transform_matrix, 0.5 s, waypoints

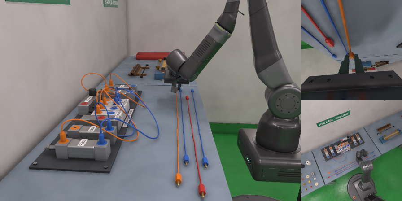R 438 -269 853, -1 -72 -69, 100 -3 2, 14. Base. Camera 457 857 1194, 9 -93 -34, -100 -9 -1
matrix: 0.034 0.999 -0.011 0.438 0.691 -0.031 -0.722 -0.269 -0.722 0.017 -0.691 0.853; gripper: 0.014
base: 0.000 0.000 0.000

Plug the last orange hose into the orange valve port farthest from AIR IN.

matrix: 0.194 0.980 0.035 0.522 0.946 -0.177 -0.271 -0.205 -0.260 0.086 -0.962 1.003; gripper: 0.000
